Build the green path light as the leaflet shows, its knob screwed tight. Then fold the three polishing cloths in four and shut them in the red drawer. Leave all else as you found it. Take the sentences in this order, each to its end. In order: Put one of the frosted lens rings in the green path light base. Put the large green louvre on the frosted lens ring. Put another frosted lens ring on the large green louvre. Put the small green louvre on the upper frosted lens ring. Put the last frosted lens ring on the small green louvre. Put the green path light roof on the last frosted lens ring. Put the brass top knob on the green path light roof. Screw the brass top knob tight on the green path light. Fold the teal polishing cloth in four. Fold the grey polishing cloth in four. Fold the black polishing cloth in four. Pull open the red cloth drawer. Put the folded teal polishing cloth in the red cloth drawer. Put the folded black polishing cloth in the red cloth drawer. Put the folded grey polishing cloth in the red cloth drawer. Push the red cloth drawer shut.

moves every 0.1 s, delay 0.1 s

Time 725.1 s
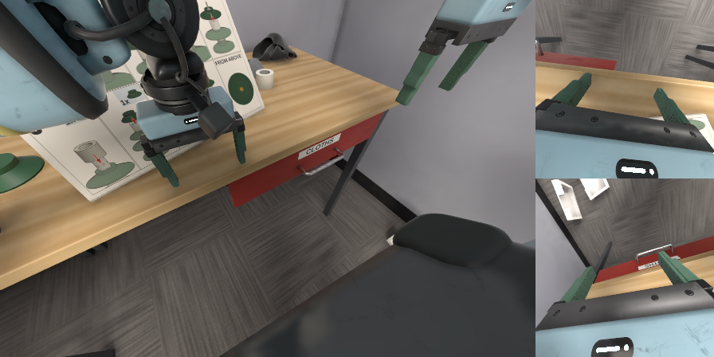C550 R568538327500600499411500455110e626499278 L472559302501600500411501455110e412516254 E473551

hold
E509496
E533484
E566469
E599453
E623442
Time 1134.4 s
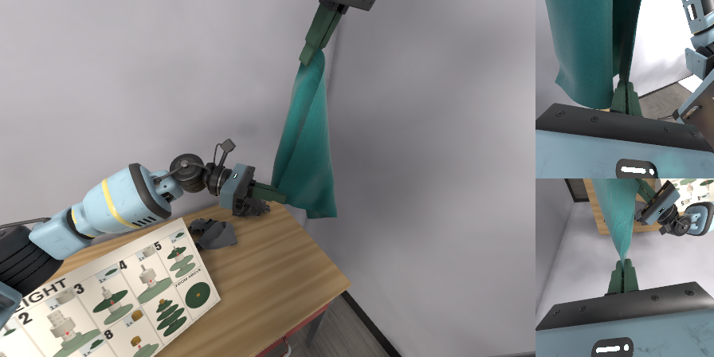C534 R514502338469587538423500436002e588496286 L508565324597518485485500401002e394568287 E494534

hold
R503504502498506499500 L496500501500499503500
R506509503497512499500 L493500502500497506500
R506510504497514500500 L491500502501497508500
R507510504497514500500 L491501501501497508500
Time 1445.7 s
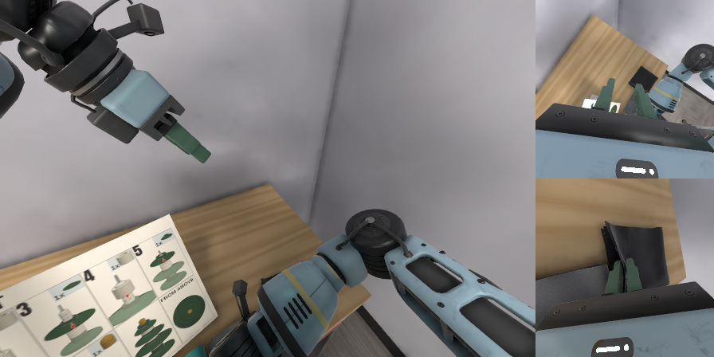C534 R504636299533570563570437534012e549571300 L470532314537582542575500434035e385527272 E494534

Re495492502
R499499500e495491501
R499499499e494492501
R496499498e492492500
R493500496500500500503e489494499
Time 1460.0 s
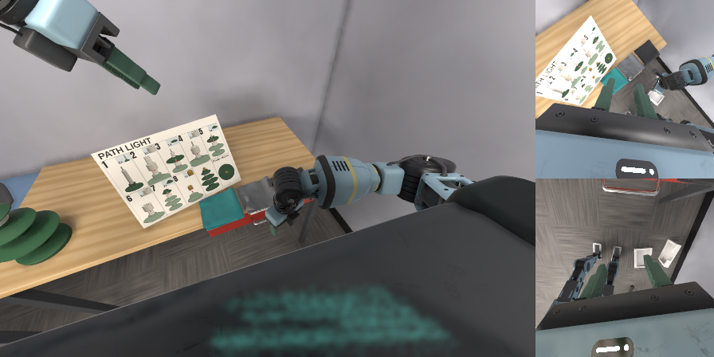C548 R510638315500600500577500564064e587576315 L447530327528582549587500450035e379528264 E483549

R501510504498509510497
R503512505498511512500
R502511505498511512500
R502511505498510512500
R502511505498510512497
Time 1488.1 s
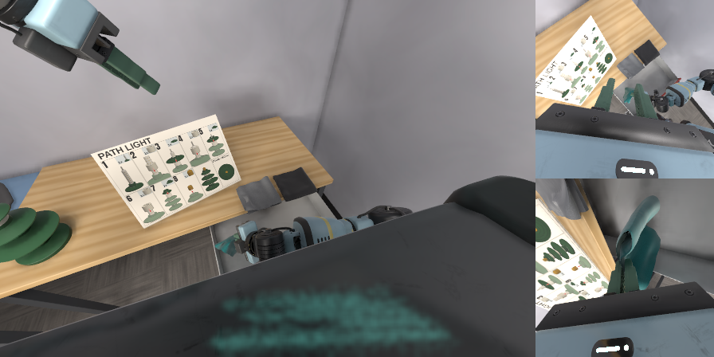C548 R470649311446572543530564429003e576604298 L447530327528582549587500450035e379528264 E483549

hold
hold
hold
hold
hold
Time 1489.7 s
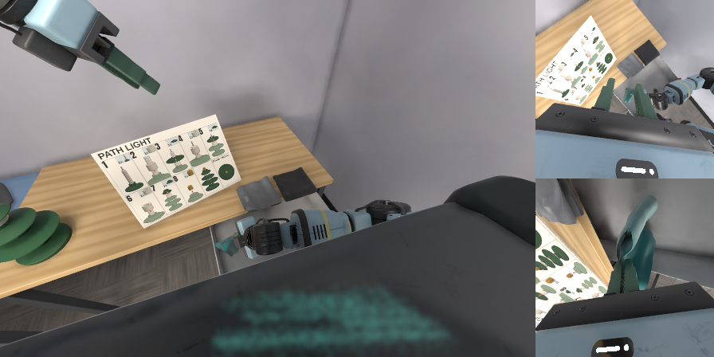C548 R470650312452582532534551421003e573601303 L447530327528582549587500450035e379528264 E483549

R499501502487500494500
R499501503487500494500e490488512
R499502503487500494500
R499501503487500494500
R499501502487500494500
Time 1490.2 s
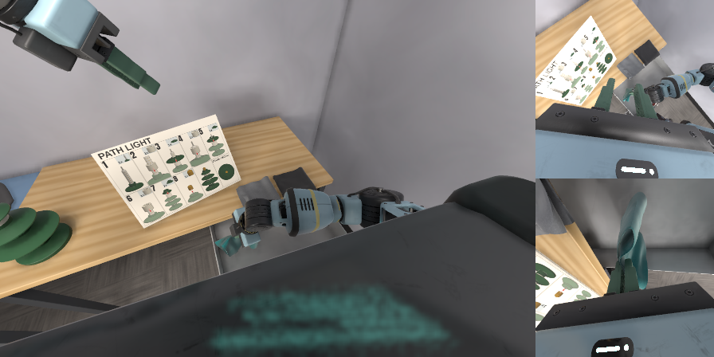C548 R469651314462592511538526411003e567596308 L447530327528582549587500450035e379528264 E483549

R499500503488500494500
R500501503488500494500
R500501503487501495500
R499500502487501495500
R499500502487500494500
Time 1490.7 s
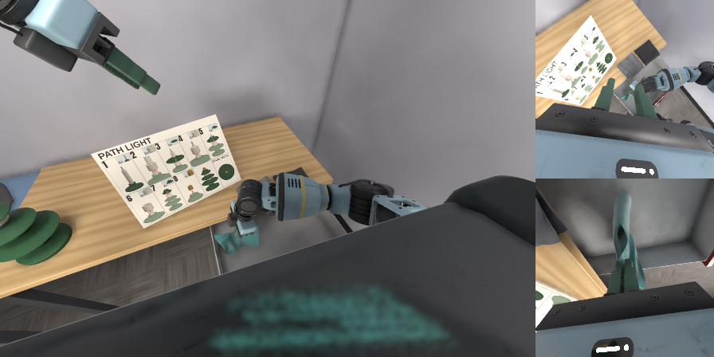C548 R469652315472595488539500408003e560593311 L447530327528582549587500450035e379528264 E483549

R499499503488500494500
R499499503488500494500
R500500502488500494500
R500500501492500496500
hold
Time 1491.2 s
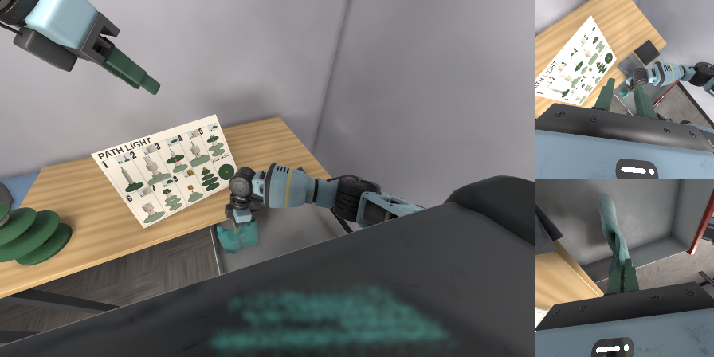C548 R469651317482593467538475411003e551591311 L447530327528582549587500450035e379528264 E483549

hold
hold
hold
hold
hold
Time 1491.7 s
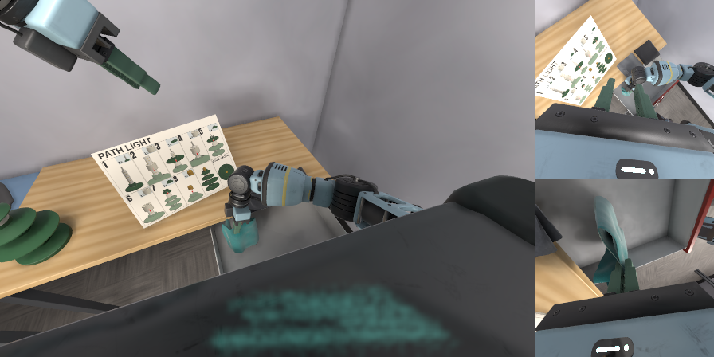C548 R469651317483593466538475411003e551591312 L447530327528582549587500450035e379528264 E483549

hold
hold
hold
hold
hold
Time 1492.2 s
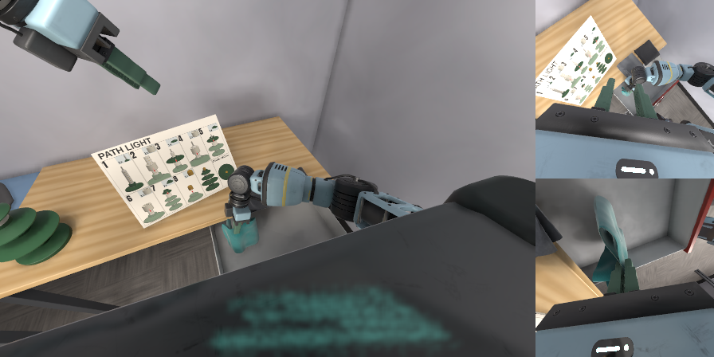C548 R469651317483593466538475411003e551591312 L447530327528582549587500450035e379528264 E483549

hold
hold
hold
hold
hold
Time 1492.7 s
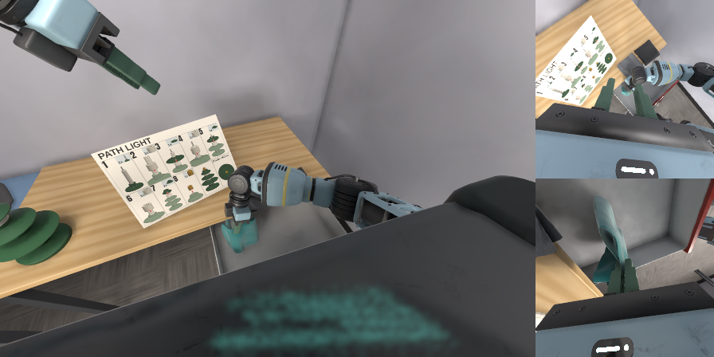C548 R469651317483593466538475411003e551591312 L447530327528582549587500450035e379528264 E483549

hold
hold
hold
hold
hold
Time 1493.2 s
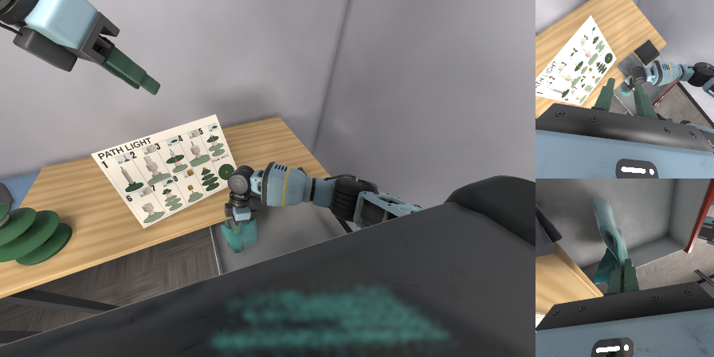C548 R469651317483593466538475411003e551591312 L447530327528582549587500450035e379528264 E483549

hold
hold
hold
hold
hold
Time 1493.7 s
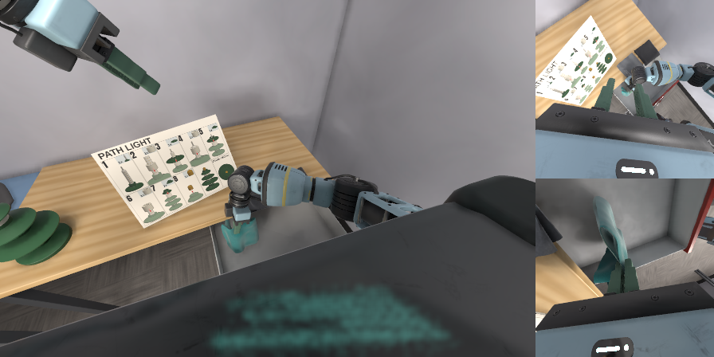C548 R469651317483593466538475411003e551591312 L447530327528582549587500450035e379528264 E483549

R499501502503500502500
R499502504506500503500
R499502505508500503500
R498501505508500503500
R498502505507500503500
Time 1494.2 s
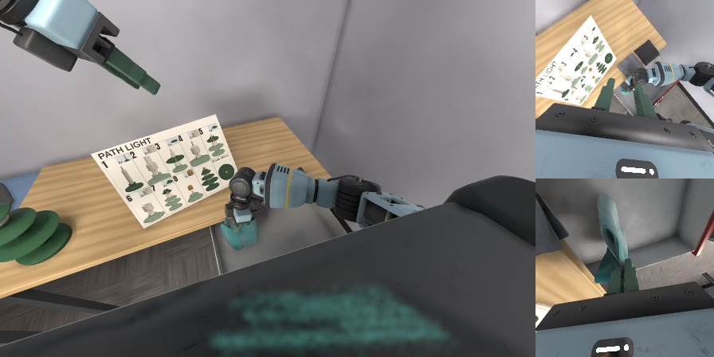C548 R468652319478595477538486409003e554592311 L447530327528582549587500450035e379528264 E483549

R498502505507500504500
R498502505508500504500
R499501505508500503500
R499501505508500503500
R498501505507500503500
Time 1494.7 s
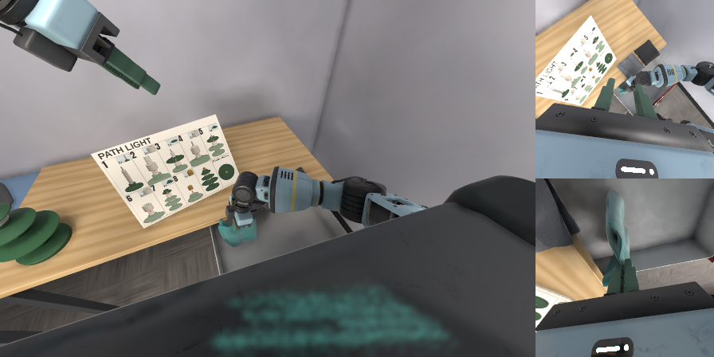C548 R467653322472596490539502408003e558592311 L447530327528582549587500450035e379528264 E483549

R498502505507500503500
R498502505507500503500
R499501503505500502500
R500500501502500501500
hold
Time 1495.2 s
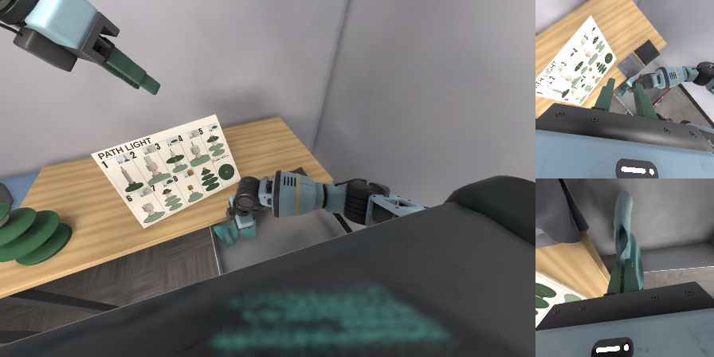C548 R466654323468595499538512408003e560593310 L447530327528582549587500450035e379528264 E483549

hold
hold
hold
hold
hold
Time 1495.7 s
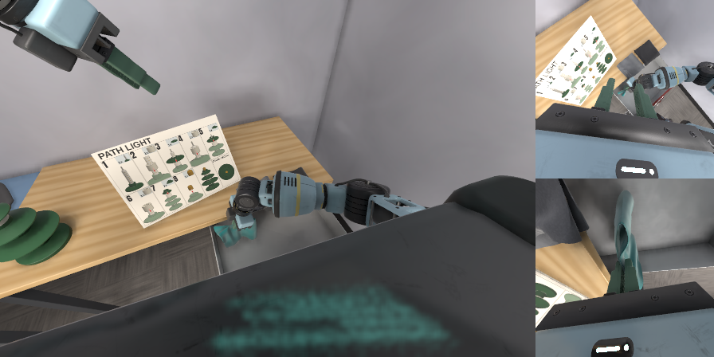C548 R466654323468595499538512408003e560593310 L447530327528582549587500450035e379528264 E483549

hold
hold
hold
hold
hold
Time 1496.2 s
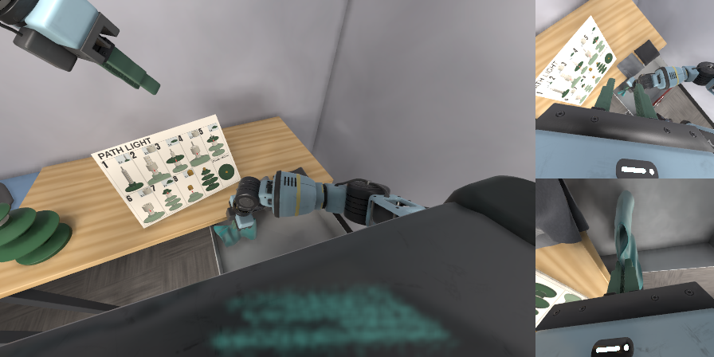C548 R466654323468595499538512408003e560593310 L447530327528582549587500450035e379528264 E483549

hold
hold
hold
hold
hold
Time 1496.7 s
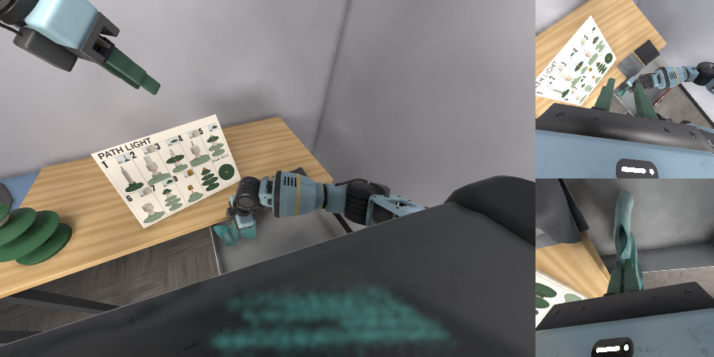C548 R466654323468595499538512408003e560593310 L447530327528582549587500450035e379528264 E483549

hold
hold
hold
hold
hold
R499501501499500499500
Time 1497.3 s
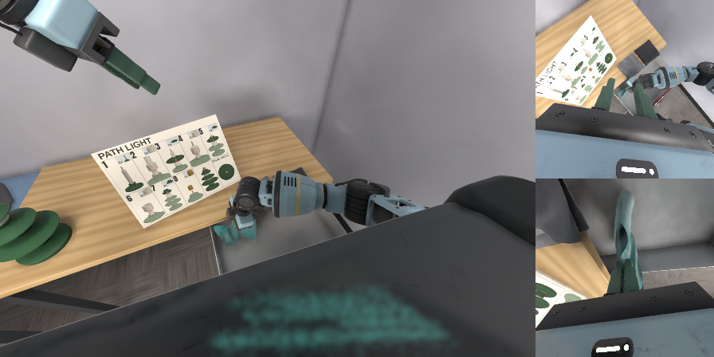C548 R466654323468595499538512408003e560593310 L447530327528582549587500450035e379528264 E483549

R499502501497500499500
R499503502496500499500
R499503502496500498500
R498503502496500498500
R499503501496500498500
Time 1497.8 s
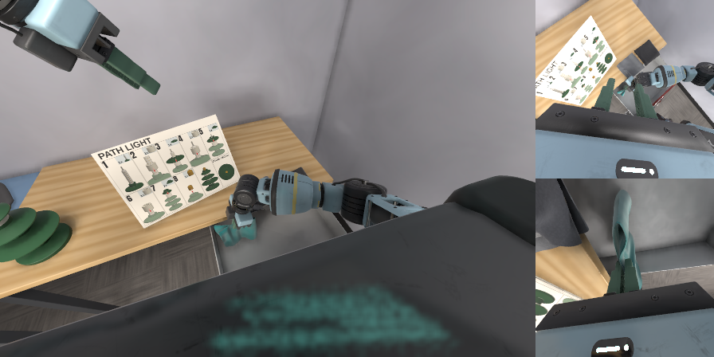C548 R466655324471595493539505408003e556593311 L447530327528582549587500450035e379528264 E483549

R501504497497500499500
R503504492498500499500e501499501
R505506490498500499500
R504505491498500499500
R504506490497500499500
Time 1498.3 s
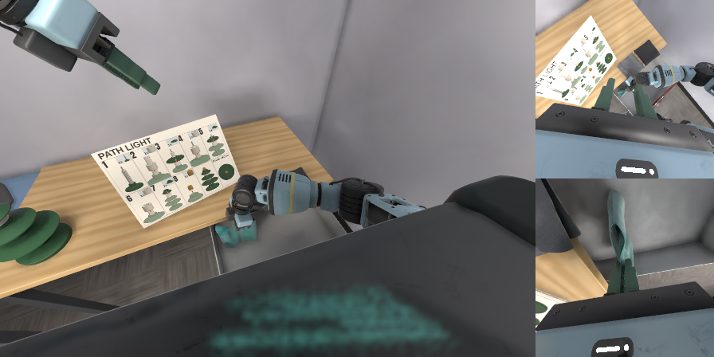C548 R467658321473596488539500408003e556593310 L447530327528582549587500450035e379528264 E483549

R504505490
R505506490
R505507490499500500500
R504507489
R504507489
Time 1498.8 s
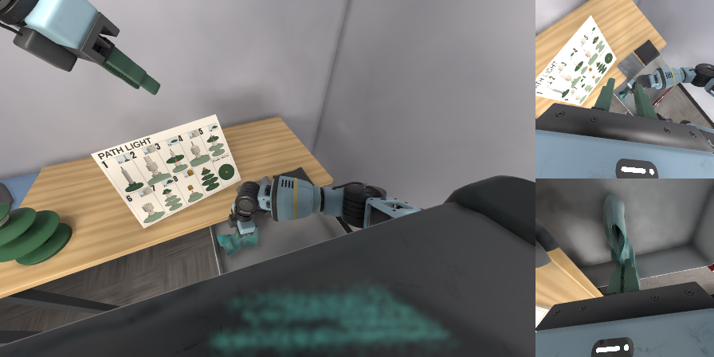C548 R469661316474595486539497408003e559596309 L447530327528582549587500450035e379528264 E483549

R505507490
R505507490
R505507490499500499500
R504507490
R504507490500500500500
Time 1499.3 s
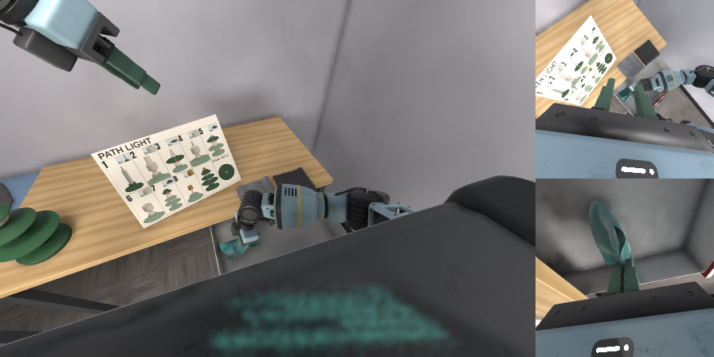C548 R472665310474595485539496408003e561598307 L447530327528582549587500450035e379528264 E483549

R504508490
R504509490501500500500
R504509491
R504509491
R504508491501500501500
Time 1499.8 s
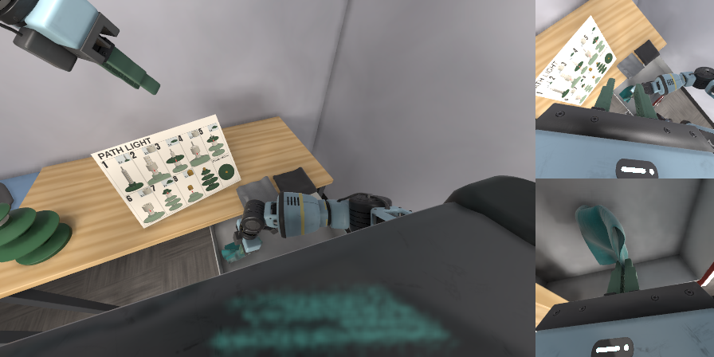C548 R474669305474596486539497408003e564601304 L447530327528582549587500450035e379528264 E483549

R504508491
R504509491
R503510491501500500500
R503510493502500501500
R503510493502500501500
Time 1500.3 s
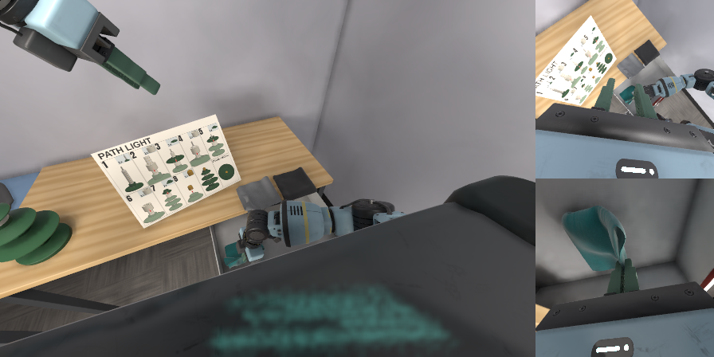C548 R476674300473596488539499408003e566604301 L447530327528582549587500450035e379528264 E483549

R503510493503500501500
R503511493503500501500
R503511493502500501500
R503511494503500501500
R503510495504500502500
